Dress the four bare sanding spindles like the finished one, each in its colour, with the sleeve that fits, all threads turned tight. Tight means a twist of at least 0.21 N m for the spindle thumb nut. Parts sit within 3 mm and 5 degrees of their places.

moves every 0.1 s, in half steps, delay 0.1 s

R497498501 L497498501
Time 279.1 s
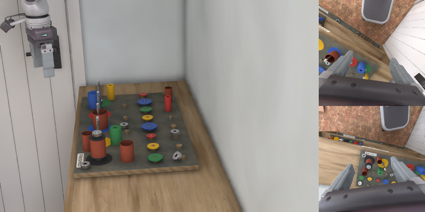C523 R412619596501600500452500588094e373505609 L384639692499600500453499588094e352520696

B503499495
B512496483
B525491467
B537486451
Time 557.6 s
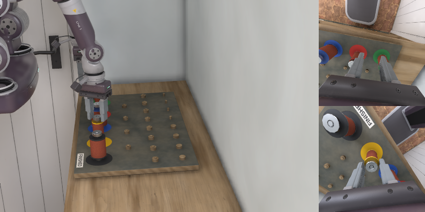C523 R443673631500600500404500529039e413553620 L421663700500600500490500600041e394541700

R498498499500386500500
R498498499500386500500
R497498501500386500500
R497498501500388500500
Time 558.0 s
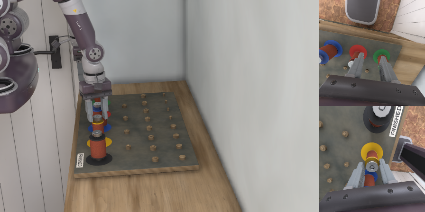C523 R443673630500600500409500459039e413554620 L421663700499600500490500600041e394541700

R498498499500388500500
R498500499501388498500
R498500499501402498480
R498498499500482500500
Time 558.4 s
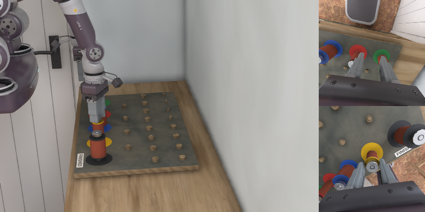C523 R443673631500600500477500403039e413553620 L421663700500600500490500600041e394541700

R497498501500568500500
R499498502500614500500
R499498502500622500500
R499498502500624500500
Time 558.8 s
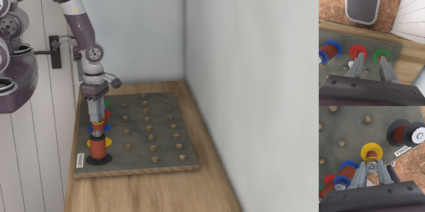C523 R443673630500600500454500411029e413553620 L421663700500600500490500600041e394541700

R499498502500624500500
R499498502500624500500
R497498501500624500500
R497498501500624500500
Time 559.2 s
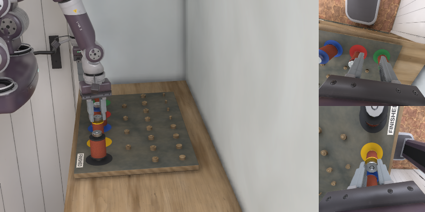C523 R443673630500600500402500478029e414554620 L421663700500600500490500600041e394541700

R497498501500624500500
R497498501500622500500
R497498501500622500500
R497498501500622500500
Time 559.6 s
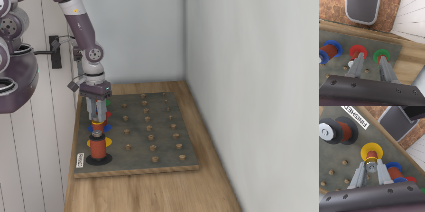C523 R443673630500600500421500562029e414553620 L421663700499600500490500600041e394541700

R497498501500622500500
R497498501500624500500
R497498501500622500500
R497498501500620500500
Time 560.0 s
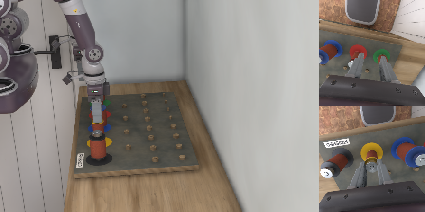C523 R443673630501600501499499600029e414553620 L421663700499600500490500600041e394541700

R497498501500622500500
R497498501500622500500
R497498501499624502500
R497498501499622502500
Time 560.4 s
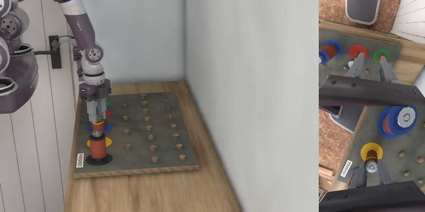C523 R443673630501600501576499565029e414553620 L421663700499600500490500600041e394541700

R499498502500622500500
R499498502500624500500
R499498502500622500500
R499498502500620500500
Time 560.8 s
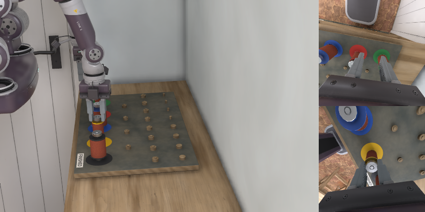C523 R443673630500600500600500494029e414553620 L421663700500600500490500600041e394541700

R499498502500612500500
R499498502500574500500
R499498502500530500500
hold
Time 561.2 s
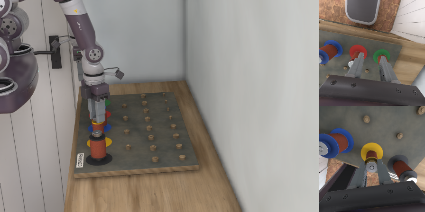C523 R443673630500600500564500423029e414553620 L421663700500600500490500600041e394541700

hold
R499498502500454500510
R499498502500408500500
R499498502500386500500
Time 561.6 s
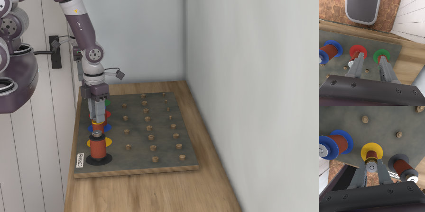C523 R443673630500600500567500426030e414553620 L421663700500600500490500600041e394541700

R497498501500386500500
R498498499500386500500
R498498499500386500500
R498498499502386501500
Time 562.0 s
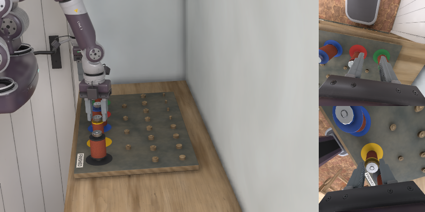C523 R443673631500600500600500498039e414553621 L421663700499600500490500600041e394541700

R498498499502386501500
R498498499500386500500
R498498499500386500500
R497498501500386500500
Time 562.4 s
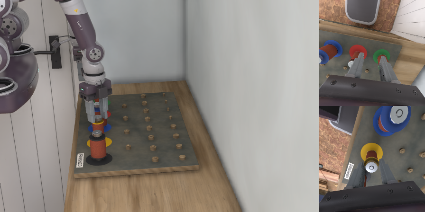C523 R443673630500600500569500572039e415553621 L421663700499600500490500600041e394541700

R497500501500388500500
R498500499500388500500
R498498499500388500500
R498498499500386500500
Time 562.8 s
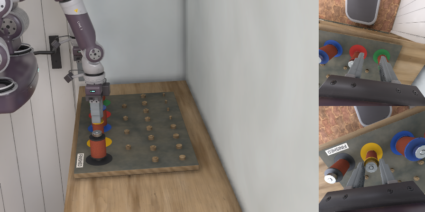C523 R443673631500600500495500600039e415553621 L421663700500600500490500600041e394541700

R498498499500388500500
R497498498500386500500
R496498500500386500500
R497500501500386500500
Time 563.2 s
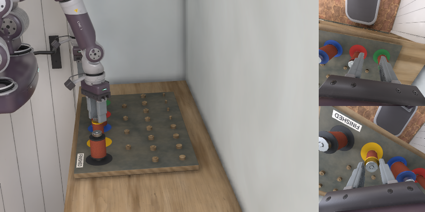C523 R443673630501600500424500565039e415553621 L421663700499600500490500600041e394541700

R500500500500386500500
R498498499500388500500
R498498499500388500500
R498498499500388500500
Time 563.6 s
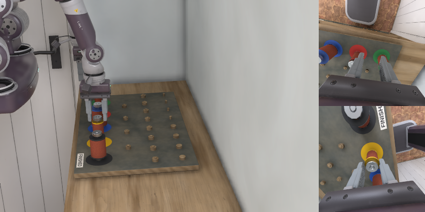C523 R443673631500600500401500488039e415553621 L421663700499600500490500600041e394541700

R498498499500388500500
R498498499500386500500
R497498501500386500500
R497500501500388500500
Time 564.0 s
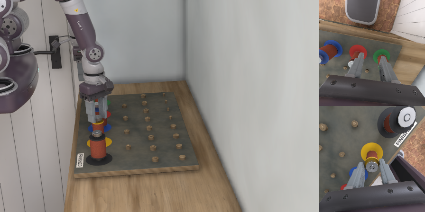C523 R443673630500600500440500420039e415553621 L421663700499600500490500600041e394541700

R498500499500402500481
R498498499501480498500
R500498500501566498500
R500498500501612498500
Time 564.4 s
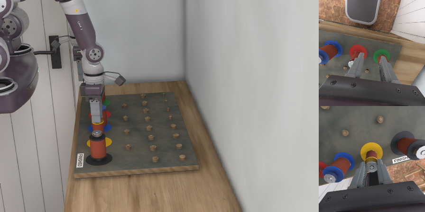C523 R443674630500600500492500400028e415553621 L421663700500600500490500600041e394541700

R500498500500622500500
R500498500500622500500
R500498500500620500500
R500498500500620500500
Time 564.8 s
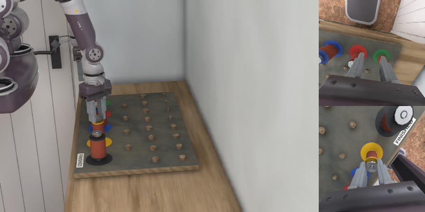C523 R443674630500600500421500439028e415553621 L421663700500600500490500600041e394541700

R498498499500622500500
R498498499500620500500
R498498499500622500500
R498498499500620500500
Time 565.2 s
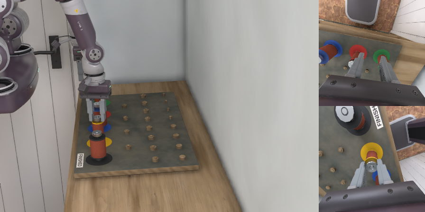C523 R443674631500600500401500510028e415553621 L421663700499600500490500600041e394541700

R498498499500620500500
R497498501500620500500e492502498 Le502500501
R497498501500616500500
R497498501500590500500
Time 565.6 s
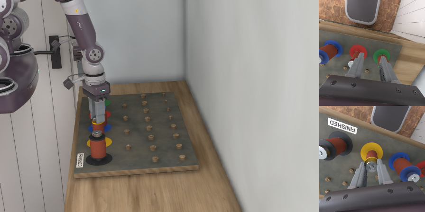C523 R443674630500600501443500582028e415553621 L421663700500600500490500600041e395541700

R497496501500564500500
R497496501500550500500
R497496501500546500500
R497498501500482500500
